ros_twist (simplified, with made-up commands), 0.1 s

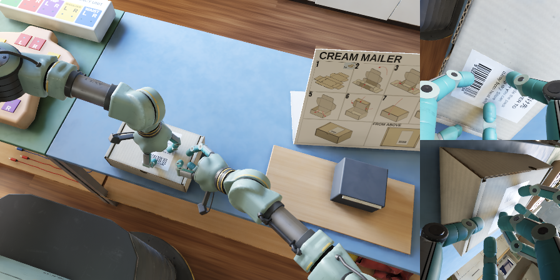R 435 -141 100, 31 72 -61, 24 57 79, 22, tips 0 -17 146, 17 10 146, -17 10 146. L 444 -51 89, 0 0 -100, 55 84 0, 46, tips 0 31 147, 27 -16 147, -26 -16 147. Base. Camera 166 -278 921, 39 11 -92, 29 -96 1

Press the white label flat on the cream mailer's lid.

right_twist: {linear: {x: 0.000, y: 0.000, z: 0.000}, angular: {x: 0.00, y: 0.00, z: 0.00}}
right_gripper: {position: 0.030}
right_thumb: {thumb_x: 0.000, thumb_y: -0.013, thumb_z: 0.003}
right_index: {index_x: 0.000, index_y: 0.000, index_z: 0.000}
right_middle: {middle_x: 0.000, middle_y: 0.000, middle_z: 0.000}
left_twist: {linear: {x: -0.060, y: 0.001, z: 0.000}, angular: {x: 0.00, y: 0.31, z: 0.00}}
left_gripper: {position: 0.046}
left_thumb: {thumb_x: 0.000, thumb_y: 0.000, thumb_z: 0.000}
left_index: {index_x: 0.000, index_y: 0.000, index_z: 0.000}
left_middle: {middle_x: 0.000, middle_y: 0.000, middle_z: 0.000}
cmd_vel: {linear: {x: 0.000, y: 0.000}, angular: {z: 0.00}}
